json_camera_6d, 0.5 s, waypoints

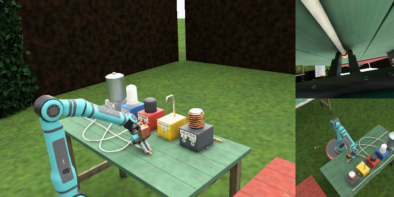R 1 322 1674, 53 78 -33, 76 -27 60, 17. Camera 882, -7 -94 -33
{"arm": {"position": [0.001, 0.322, 1.674], "rotation": [-0.376, 0.567, 0.733, 0.758, -0.267, 0.595], "gripper": 0.017}}

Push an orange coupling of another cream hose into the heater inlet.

{"arm": {"position": [0.009, 0.304, 1.657], "rotation": [-0.384, 0.570, 0.727, 0.750, -0.268, 0.605], "gripper": 0.000}}
